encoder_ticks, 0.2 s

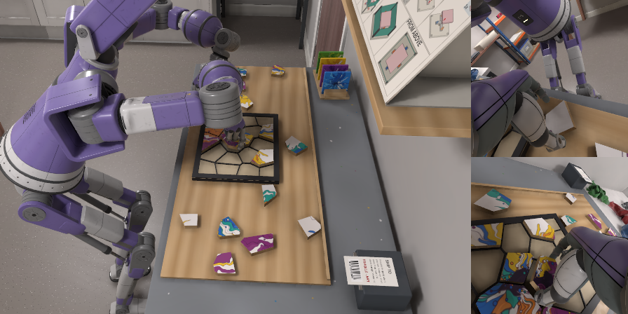R joints 132 17 -109 110 84 -101 160, 451 -55 56, -4 10 -99, 35 -93 -11, 40, tips 15 9 124, 15 84 125, 6 45 62, -10 43 56. L joints 108 55 -84 104 118 -91 -97, 394 184 44, 0 -1 -100, 82 57 0, 44, tips 15 -6 124, 15 -87 126, 6 -43 74, -10 -40 66. Torso joints 361. Base. Camera 247 -1088 986, 14 71 -69, 98 -20 0
3548,2239,806,3297,3005,902,3873,40,15,9,124,15,84,125,6,45,62,-10,43,56,3278,2671,1088,3229,3395,1014,943,44,15,-6,124,15,-87,126,6,-43,74,-10,-40,66,361,0,0,2048

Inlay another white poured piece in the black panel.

3545,2241,808,3296,3002,899,3872,25,15,20,124,15,74,125,6,45,62,-10,43,56,3277,2670,1087,3231,3391,1015,947,44,15,-6,124,15,-87,126,6,-43,74,-10,-40,66,361,0,0,2048
